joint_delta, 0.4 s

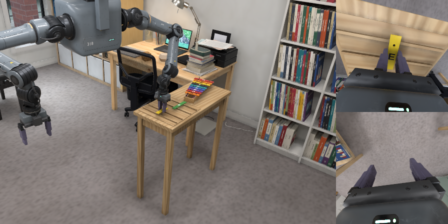R joints -21 87 9 111 -80 -7 110, 333 -507 1056, 0 0 -100, 0 100 0, 94. L joints 20 73 -75 114 -44 -35 -150, 218 358 839, 0 0 -100, -99 -12 0, 24. Torso joints 573. Base. Camera 1458 -890 1808, -60 63 -49, 70 71 6

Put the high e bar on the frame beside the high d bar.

R500501499500501500501500 L511590531570465541625490 B500500500
